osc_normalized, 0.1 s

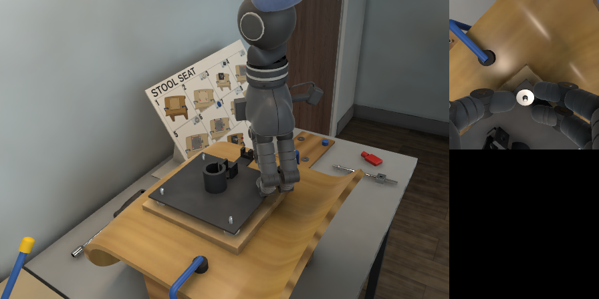R 403 -591 228, -1 0 -100, 12 99 -1, 19, tips 0 -21 158, 15 19 160, -15 20 160. Base. Camera 601 -107 625, -21 -81 -54, -95 29 -7

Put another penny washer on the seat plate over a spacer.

[-0.001, -0.004, 0.027, 0.000, 0.000, 0.000, 0.75, 0.000, 0.000, 0.000, 0.000, 0.000, 0.000, 0.000, 0.000, 0.000, 0.000, 0.000, 0.000]
